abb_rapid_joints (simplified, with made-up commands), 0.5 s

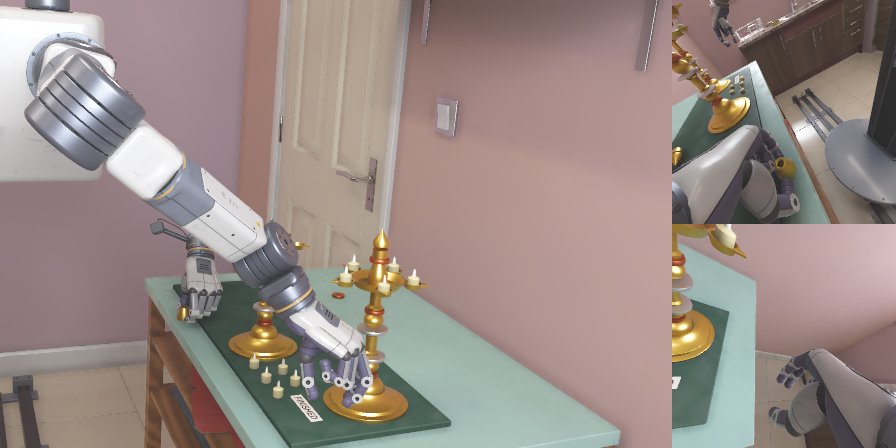R joints 79 98 -119 115 24 -40 87, 378 -521 933, 0 0 -100, 86 -50 0, 34, tips 15 22 124, 24 71 125, 6 72 126, -10 40 66, -21 39 60. L joints 38 47 -82 96 92 -46 -55, 337 131 796, -22 0 -98, -1 100 0, 14, tips 17 -25 106, 18 -65 108, 7 -43 73, -10 -40 65, -22 -39 59. Torso joints 825. Base. Camera -83 -1474 1440, 41 88 -24, 91 -40 8
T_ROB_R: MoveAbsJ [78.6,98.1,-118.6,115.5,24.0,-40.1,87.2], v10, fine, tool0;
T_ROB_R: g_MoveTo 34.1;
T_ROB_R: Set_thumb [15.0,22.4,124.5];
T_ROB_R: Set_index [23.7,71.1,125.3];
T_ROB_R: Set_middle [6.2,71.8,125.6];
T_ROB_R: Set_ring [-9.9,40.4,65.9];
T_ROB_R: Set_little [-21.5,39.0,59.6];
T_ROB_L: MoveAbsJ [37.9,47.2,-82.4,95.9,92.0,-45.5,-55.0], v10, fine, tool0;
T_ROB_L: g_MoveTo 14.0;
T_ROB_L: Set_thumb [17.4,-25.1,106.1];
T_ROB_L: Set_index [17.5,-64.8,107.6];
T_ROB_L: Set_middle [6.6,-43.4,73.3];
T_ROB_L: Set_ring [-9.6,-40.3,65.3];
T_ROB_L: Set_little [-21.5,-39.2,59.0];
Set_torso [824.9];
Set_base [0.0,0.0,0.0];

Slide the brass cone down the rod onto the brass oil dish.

T_ROB_R: MoveAbsJ [78.6,98.1,-118.6,115.5,23.9,-40.1,87.2], v10, fine, tool0;
T_ROB_R: g_MoveTo 34.0;
T_ROB_R: Set_thumb [15.1,21.9,124.5];
T_ROB_R: Set_index [23.7,71.7,125.3];
T_ROB_R: Set_middle [6.3,72.0,125.6];
T_ROB_R: Set_ring [-9.9,40.5,66.0];
T_ROB_R: Set_little [-21.3,38.9,59.6];
T_ROB_L: MoveAbsJ [39.4,48.4,-82.6,99.2,91.3,-46.2,-52.0], v40, fine, tool0;
T_ROB_L: g_MoveTo 0.0;
T_ROB_L: Set_thumb [17.4,-32.0,104.1];
T_ROB_L: Set_index [18.9,-56.6,104.6];
T_ROB_L: Set_middle [6.6,-43.5,68.1];
T_ROB_L: Set_ring [-9.5,-40.2,59.9];
T_ROB_L: Set_little [-20.6,-39.8,55.1];
